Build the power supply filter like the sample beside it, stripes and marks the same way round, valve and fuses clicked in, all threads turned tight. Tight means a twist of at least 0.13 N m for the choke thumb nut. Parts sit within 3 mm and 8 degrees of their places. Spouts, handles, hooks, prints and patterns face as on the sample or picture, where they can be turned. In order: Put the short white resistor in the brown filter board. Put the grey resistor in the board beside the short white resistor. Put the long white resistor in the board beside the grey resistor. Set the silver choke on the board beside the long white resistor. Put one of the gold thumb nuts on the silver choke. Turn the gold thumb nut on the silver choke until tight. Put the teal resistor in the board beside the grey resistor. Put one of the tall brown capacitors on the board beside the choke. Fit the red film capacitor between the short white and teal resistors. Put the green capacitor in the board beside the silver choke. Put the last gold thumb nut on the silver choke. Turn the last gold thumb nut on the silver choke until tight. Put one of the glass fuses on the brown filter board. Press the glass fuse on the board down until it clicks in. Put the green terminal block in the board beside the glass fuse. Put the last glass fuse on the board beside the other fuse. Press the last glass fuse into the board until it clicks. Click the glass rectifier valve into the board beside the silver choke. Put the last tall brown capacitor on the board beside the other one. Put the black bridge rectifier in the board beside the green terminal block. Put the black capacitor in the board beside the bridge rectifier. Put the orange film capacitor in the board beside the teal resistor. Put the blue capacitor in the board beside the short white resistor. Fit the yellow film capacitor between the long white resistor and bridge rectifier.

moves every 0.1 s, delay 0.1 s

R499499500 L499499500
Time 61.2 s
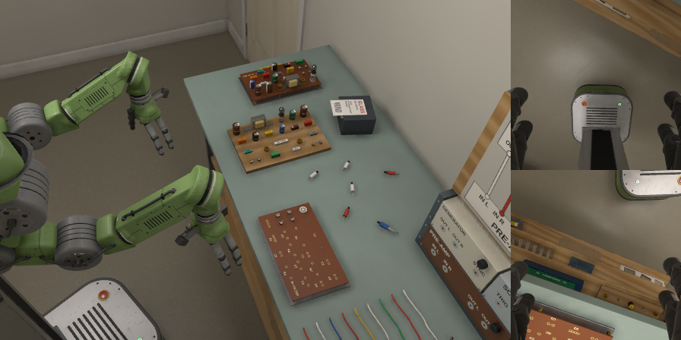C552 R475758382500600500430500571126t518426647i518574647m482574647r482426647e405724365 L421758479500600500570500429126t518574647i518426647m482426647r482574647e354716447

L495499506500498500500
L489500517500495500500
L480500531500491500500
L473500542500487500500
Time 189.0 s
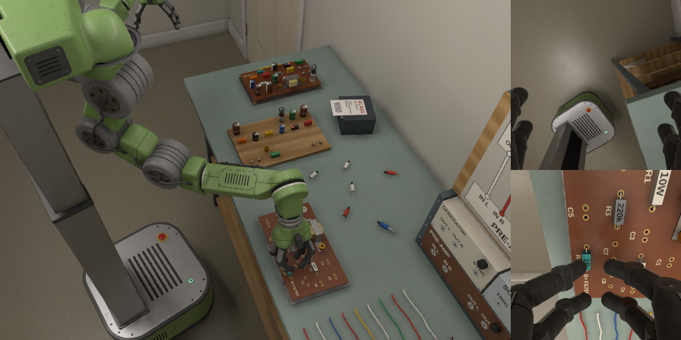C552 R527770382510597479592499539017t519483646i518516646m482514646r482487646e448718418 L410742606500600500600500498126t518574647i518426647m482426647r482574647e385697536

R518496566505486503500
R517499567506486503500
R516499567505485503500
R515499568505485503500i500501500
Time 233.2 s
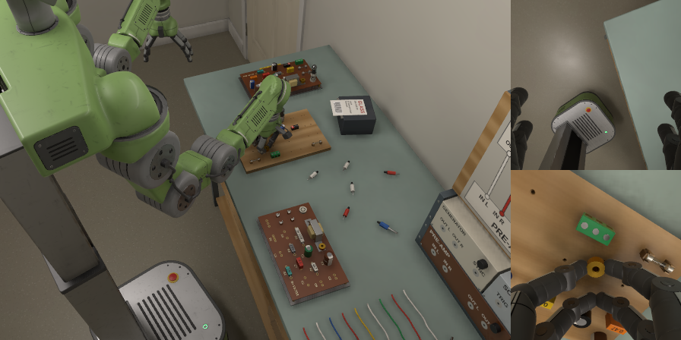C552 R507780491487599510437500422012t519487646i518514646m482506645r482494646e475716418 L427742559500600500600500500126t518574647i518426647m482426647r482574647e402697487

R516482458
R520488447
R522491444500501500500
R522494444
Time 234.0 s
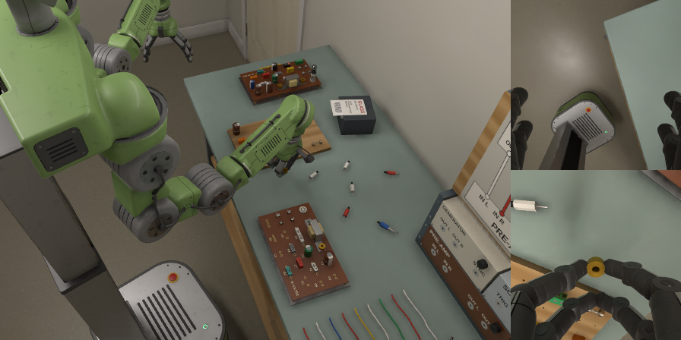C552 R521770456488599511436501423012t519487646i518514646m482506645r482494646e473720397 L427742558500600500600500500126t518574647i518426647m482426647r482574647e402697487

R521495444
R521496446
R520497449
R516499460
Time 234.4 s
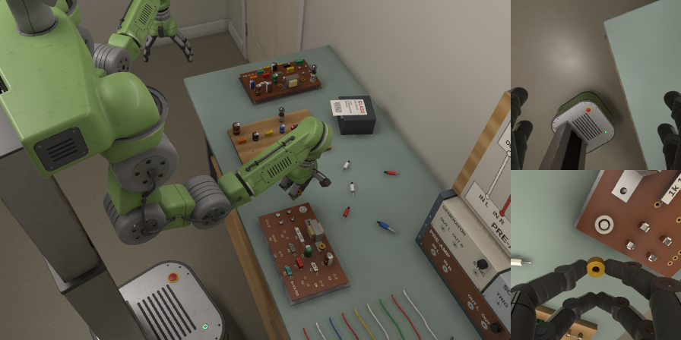C552 R530768434488599511436501423012t519487646i518514646m482506645r482494646e472720388 L427742558500600500600500500126t518574647i518426647m482426647r482574647e402697487

R510502472
R506502483
R503501490
hold
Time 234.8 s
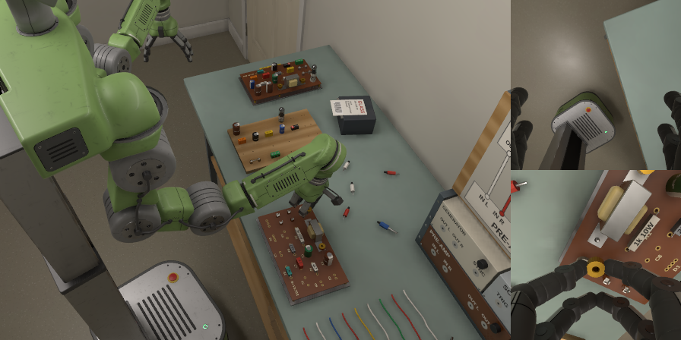C552 R536768421488599511436500423012t519487646i518514646m482506645r482494646e473720385 L427742558500600500600500500126t518574647i518426647m482426647r482574647e402697487

R500500498
hold
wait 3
R499500500
R498500500
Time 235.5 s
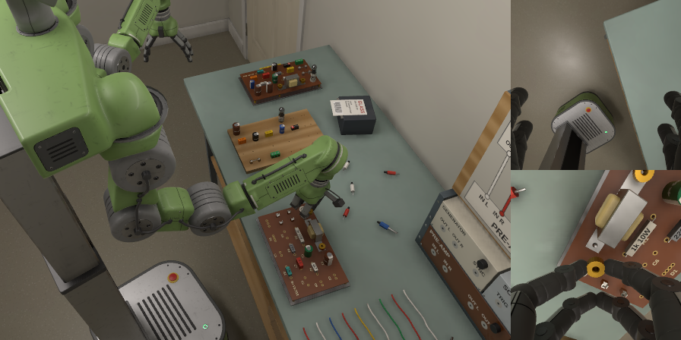C552 R536769420488599511436500423012t519487646i518514646m482506645r482494646e473720385 L427742558500600500600500500126t518574647i518426647m482426647r482574647e402697487

hold
hold
hold
R500508499
R500517499
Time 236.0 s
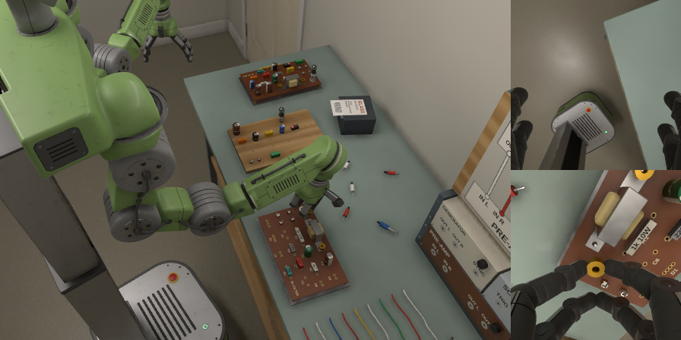C552 R536769421488599511436500423012t519487646i518514646m482506645r482494646e473720385 L427742558500600500600500500126t518574647i518426647m482426647r482574647e402697487

R500520498
R500517498
R500513499
R499510499
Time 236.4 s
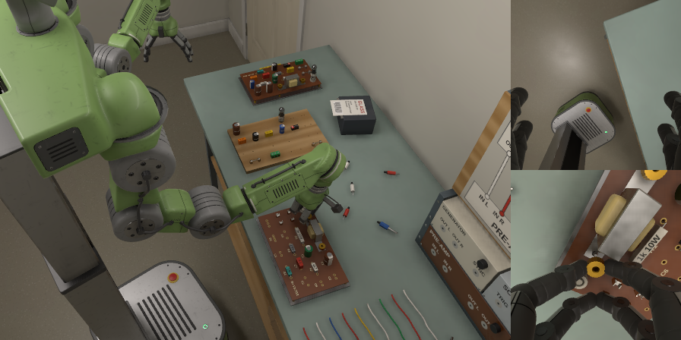C552 R536776420487599510436500423012t519487646i518514646m482506645r482494646e473724385 L427742558500600500600500500126t518574647i518426647m482426647r482574647e402697487

hold
hold
hold
R499500499500499501500t500507497i500490496m500492496r500509496
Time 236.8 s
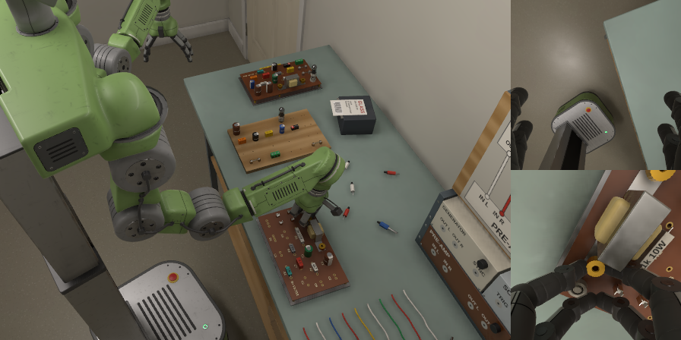C552 R536778420488599511436500423012t519486646i518514646m482506645r482494646e473725385 L427742558500600500600500500126t518574647i518426647m482426647r482574647e402697487

Rt500502499i500497499m500497499r500503499
R500499499500506500500t500501500i500500501m500499500r500501500
R501499501500517500500t500501500i500499500m500499500r500501500
R503500502500535500500t500501500i500499500r500501500
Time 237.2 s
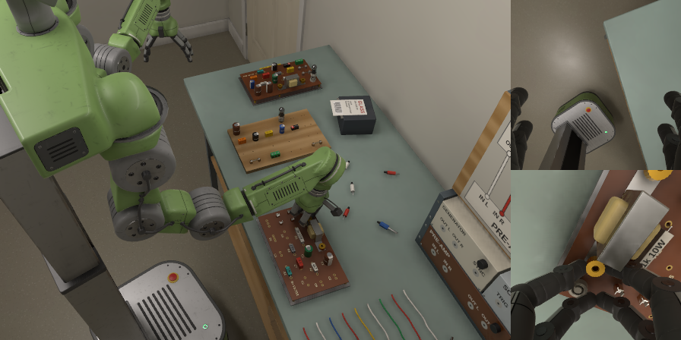C552 R536778420488599511432500426014t519485646i518515647m482507646r482493646e473725385 L427742558500600500600500500126t518574647i518426647m482426647r482574647e402697487

R505500502500550500500m500499499r500501499
R506500501500557500500
R506499500500558500500t500499499i500501499m500501499r500499499
R506500499500554499500t500495499i500506499m500508500r500492500
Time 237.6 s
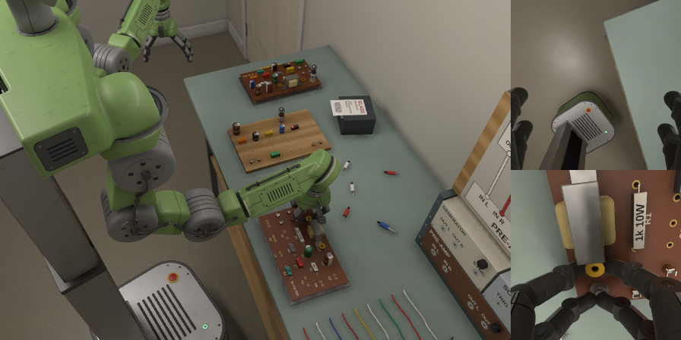C552 R539778422497599516401500486015t518484647i518515647m482507646r482493646e470724383 L427742558500600500600500500126t518574647i518426647m482426647r482574647e402697487

R505500498500544499500t500494499i500507499m500511500r500489500
R501499499501511500500t500495500i500504500m500510501r500491501
R496499500501475500500t500499501i500499501r500494501
R494499499500452500500
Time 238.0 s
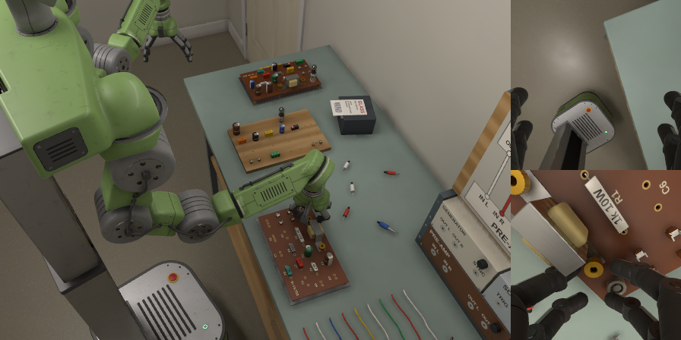C552 R540778422504599516403500524027t518478646i518521646m482517646r482483646e467724382 L427742558500600500600500500126t518574647i518426647m482426647r482574647e402697487

R493500499500444500500t500503500
R493499498500442500500
R492500496500442500500t500503500i500497500m500498500r500503500
R493499495500445500500t500505500i500494500m500495500r500505500
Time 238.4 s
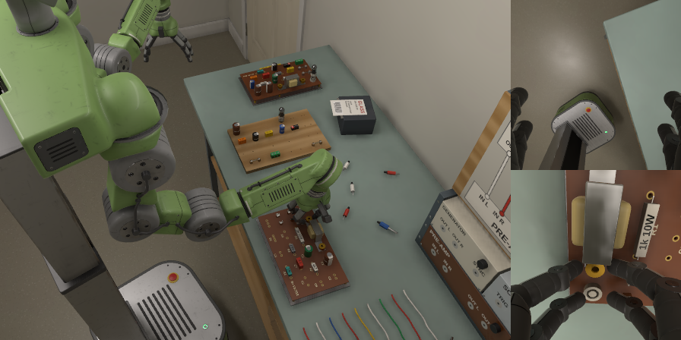C552 R537778421492599514414500449022t518481646i518519647m482518646r482481647e471724383 L427742558500600500600500500126t518574647i518426647m482426647r482574647e402697487

R495499495500456500500r500505500
R499499498500490500500i500499500m500499500r500501500
R502500501500525500500t500507497i500488495m500490496r500510496e498502498
R504500503500548500500t500514493i500478489m500480490r500520490
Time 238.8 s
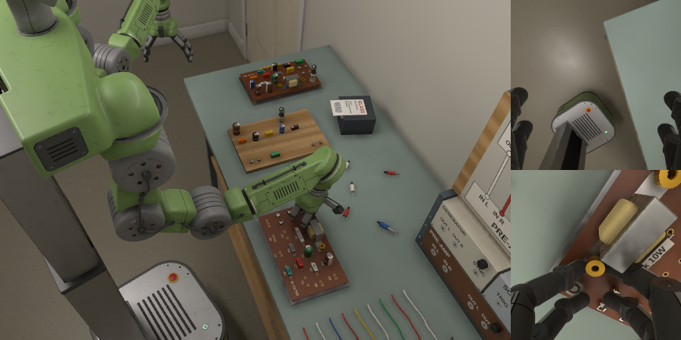C552 R536778420487599510439500421015t518485647i518515647m482514646r482486647e473724385 L427742558500600500600500500126t518574647i518426647m482426647r482574647e402697487

R505499503500556500500t500519490i500471484m500474486r500526485
R507499502500558500500t500518491i500473486m500482490r500519490
R507499500500557499500t500515494i500479490m500486493r500514493
R506498499500554499500t500505498i500493497m500495498r500505498
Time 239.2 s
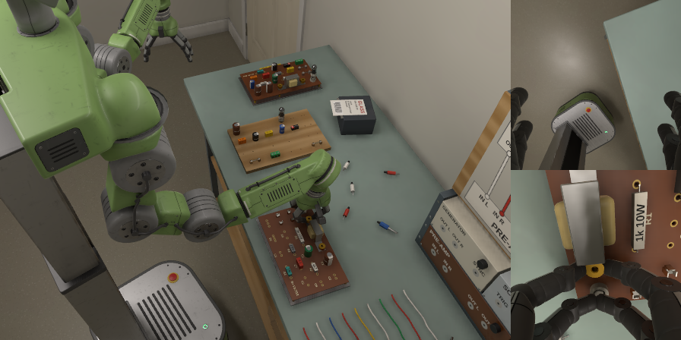C552 R539779422497599516401499486011t518486645i518513646m482505642r482495642e470724383 L427742558500600500600500500126t518574647i518426647m482426647r482574647e402697487

R505499498500544500500t500499500i500501500m500501500r500499500
R501499498500511500500t500499500i500502500m500501500r500499500
R496499499500475500500t500499500i500502500m500502500r500498500
R493499499500452500500t500498500i500502500m500502500r500498500
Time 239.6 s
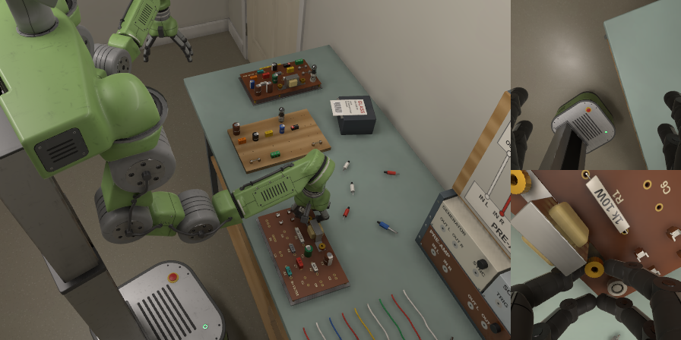C552 R540778422504599516403500524016t518484646i518515646m482507643r482493643e467724382 L427742558500600500600500500126t518574647i518426647m482426647r482574647e402697487

R492500499500445500500
R493500498501442500500
R493500496500442500500t500502501i500498501m500505504r500496504
R494499495500446500500t500504501i500496501m500504504
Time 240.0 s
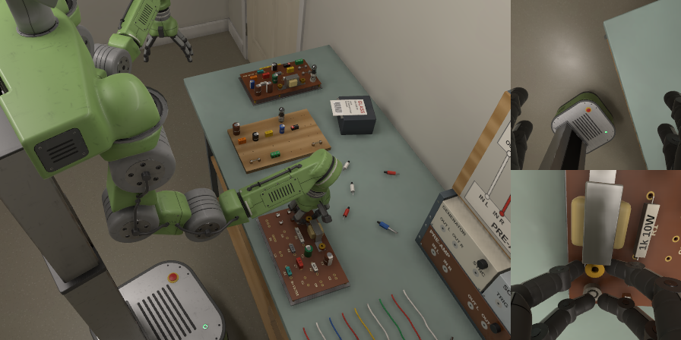C552 R537778421492599514414500449019t518482646i518517646m482509643r482491643e471724383 L427742558500600500600500500126t518574647i518426647m482426647r482574647e402697487

R495499495500456500500t500505500i500496500
R498499498500489500500t500503499i500495498m500497499r500504499
R501500502500525500500t500507496i500487494m500489495r500511495
R504499503500548500500t500510495i500484493m500486494r500514493
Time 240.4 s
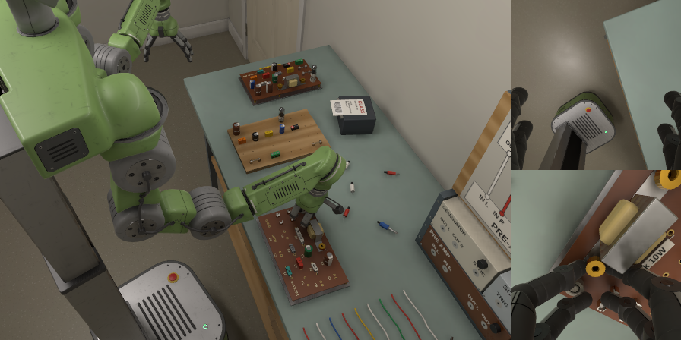C552 R536778420487599510440500420014t518485647i518515647m482511646r482490646e473724385 L427742558500600500600500500126t518574647i518426647m482426647r482574647e402697487

R506499503500556500500i500486494m500490496r500510495
R506499502500558500500t501513495i500481492m500488494r500512494
R507498501500557500500t501511496i500484494m500489495r500511495
R506498499500554499500t500504498i500495498m500497498r500504498
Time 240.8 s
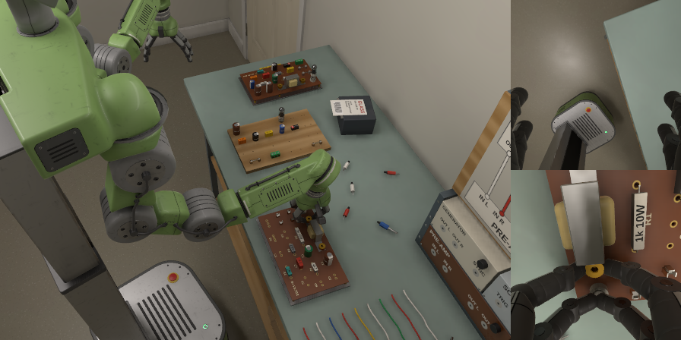C552 R539778422497599516401500486011t518485646i518513646m482506644r482494644e470724383 L427742558500600500600500500126t518574647i518426647m482426647r482574647e402697487

R505499498500545499500t499499500i500501500m500501500r500499500
R501499498500511500500t500499500i500502500m500502500r500498500
R496499499500475500500t500498500i500502500m500502500r500498500
R493500499500452500500t500498500i500502500m500502500r500498500
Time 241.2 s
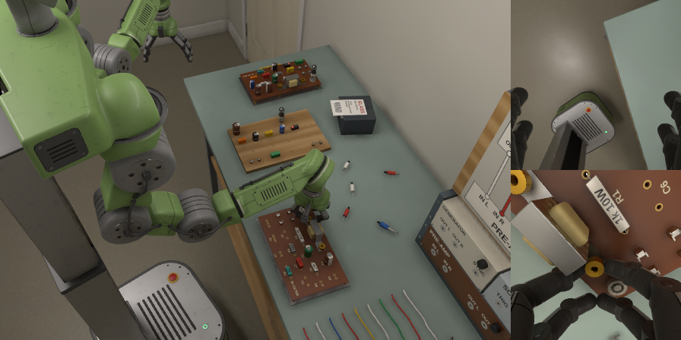C552 R541778422504599516403500524016t518484647i518515647m482508644r482493644e467723382 L427742558500600500600500500126t518574647i518426647m482426647r482574647e402697487

R492500499500444500500t500497499i500502499m500503500r500497500
R492500498500442501500m500502500r500498500
R493499496500442501500t501503500i500497500m500503503r500496503
R494499495501446500500t501503501
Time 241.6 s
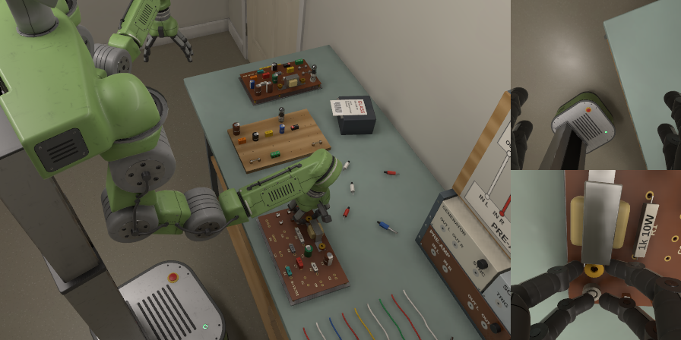C552 R537778421492599514414500449020t518481646i518517646m482510644r482490644e470724383 L427742558500600500600500500126t518574647i518426647m482426647r482574647e402697487

R495499495501456500500t500503501
R499499498500489500500t500502500i500499500
R502500502500525500500t500507497i500489496m500489496r500511496
R504500503500548500500t500513494i500479490m500480490r500520490
